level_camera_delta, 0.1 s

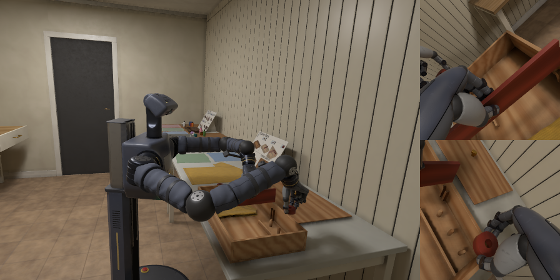R 325 442 880, 0 100 -1, 70 0 72, 37, tips 16 21 124, 24 73 125, 6 72 124, -10 43 56, -22 42 51. L 180 462 1025, -1 100 -6, -12 5 99, 2, tips 16 -38 124, 21 -56 125, 4 -54 125, -12 -52 121, -27 -50 108. Base. Camera 605, 1 21 98, 100 -4 0

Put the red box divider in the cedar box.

R500500500500500500485t501513498i499494499m499493498r500500500l500500500 L501501503500501500498t502469485i498524488m500506497r500503499l501501500 B500500500
